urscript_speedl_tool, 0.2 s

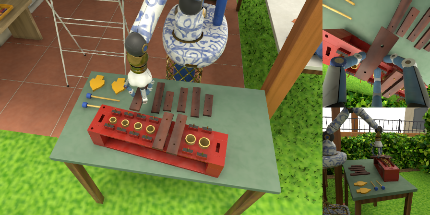R -79 702 600, 0 100 1, 97 0 -24, 42, tips 0 -36 147, 21 16 145, -20 16 145. Base. Camera 901, 0 79 61, 100 0 0

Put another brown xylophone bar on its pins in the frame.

speedl(in_tool([-0.207, 0.035, -0.087, -0.01, -0.02, 0.07]), a=5)
rq_move(206)
set_thumb([0.000, 0.000, 0.000])
set_index([0.000, 0.000, 0.000])
set_middle([0.000, 0.000, 0.000])
set_base([0.000, 0.000, 0.00])
